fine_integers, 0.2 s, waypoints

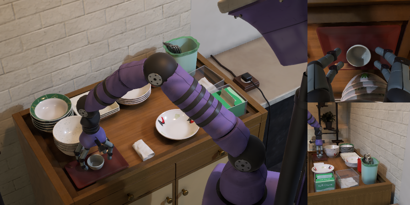R 585 -58 713, 0 0 -100, 71 71 0, 77, tips 19 -47 147, 18 46 147, -18 46 147, -18 -46 147. Camera 52 1100 2065, 20 -73 -66, -97 -24 -2
58493,-5795,71290,12017,28988,9,7650,1882,-4676,14654,1842,4574,14672,-1842,4593,14668,-1842,-4575,14661

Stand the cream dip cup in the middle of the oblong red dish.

58218,-5473,75184,12027,28993,4,10625,1882,-6184,14655,1842,6329,14671,-1842,6348,14667,-1842,-6331,14660
